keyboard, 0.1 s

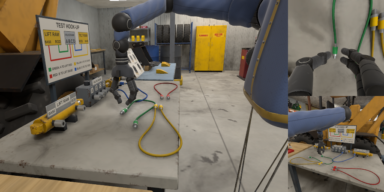R -103 284 949, 1 100 0, 93 -1 -36, 27, tips 0 -26 177, 15 25 179, -15 24 178. Base. Camera 354, -1 27 96, 100 2 0

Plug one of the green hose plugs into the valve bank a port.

> a1 f9 w1
